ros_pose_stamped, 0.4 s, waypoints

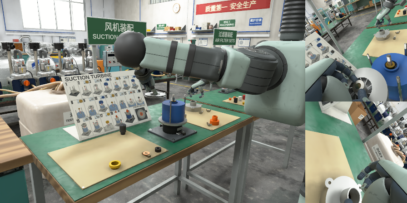R 628 -346 85, 0 0 -100, 87 48 0, 27, tips 13 12 91, 13 66 92, 5 36 62, -8 33 55. L 521 102 195, -23 -35 -91, -82 57 -1, 9, tips 16 -24 91, 15 -52 92, 6 -38 53, -8 -36 47. Base. Camera -164 769 416, 70 -67 -26, -69 -73 1
right_pose: {position: {x: 0.6275, y: -0.3461, z: 0.0851}, orientation: {x: 0.508, y: 0.862, z: 0.002, w: 0.002}}
right_gripper: {position: 0.0269}
right_thumb: {thumb_x: 0.0127, thumb_y: 0.0118, thumb_z: 0.0908}
right_index: {index_x: 0.0130, index_y: 0.0664, index_z: 0.0917}
right_middle: {middle_x: 0.0054, middle_y: 0.0362, middle_z: 0.0618}
right_ring: {ring_x: -0.0083, ring_y: 0.0335, ring_z: 0.0551}
left_pose: {position: {x: 0.5213, y: 0.1023, z: 0.1946}, orientation: {x: 0.451, y: -0.866, z: 0.102, w: 0.187}}
left_gripper: {position: 0.0087}
left_thumb: {thumb_x: 0.0158, thumb_y: -0.0237, thumb_z: 0.0909}
left_index: {index_x: 0.0147, index_y: -0.0524, index_z: 0.0920}
left_middle: {middle_x: 0.0056, middle_y: -0.0376, middle_z: 0.0530}
left_ring: {ring_x: -0.0081, ring_y: -0.0358, ring_z: 0.0472}
base: {forward: 0.0000, left: 0.0000, turn_left: 0.000}

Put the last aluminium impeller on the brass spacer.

right_pose: {position: {x: 0.6275, y: -0.3466, z: 0.0850}, orientation: {x: 0.508, y: 0.862, z: 0.002, w: 0.001}}
right_gripper: {position: 0.0272}
right_thumb: {thumb_x: 0.0126, thumb_y: 0.0119, thumb_z: 0.0909}
right_index: {index_x: 0.0132, index_y: 0.0661, index_z: 0.0917}
right_middle: {middle_x: 0.0054, middle_y: 0.0365, middle_z: 0.0612}
right_ring: {ring_x: -0.0081, ring_y: 0.0339, ring_z: 0.0549}
left_pose: {position: {x: 0.5005, y: 0.0176, z: 0.2038}, orientation: {x: 0.390, y: -0.895, z: 0.091, w: 0.196}}
left_gripper: {position: 0.0000}
left_thumb: {thumb_x: 0.0162, thumb_y: -0.0359, thumb_z: 0.0854}
left_index: {index_x: 0.0170, index_y: -0.0400, index_z: 0.0856}
left_middle: {middle_x: 0.0057, middle_y: -0.0377, middle_z: 0.0529}
left_ring: {ring_x: -0.0081, ring_y: -0.0351, ring_z: 0.0479}
base: {forward: 0.0000, left: -0.0001, turn_left: 0.000}
